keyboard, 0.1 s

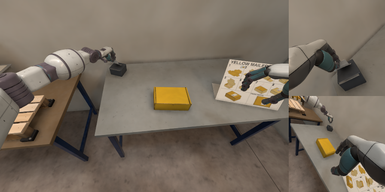R 450 341 308, -9 99 10, -59 -13 80, 61, tips 21 17 153, 30 98 155, 6 99 154. L -266 531 866, 14 89 43, -29 45 -84, 0, tips 22 -52 152, 30 -67 154, 6 -66 154. Base. Head 3 49. Camera 1496, 0 76 65, 100 0 0

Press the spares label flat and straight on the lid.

L> d1 r20 w4 k1 j1
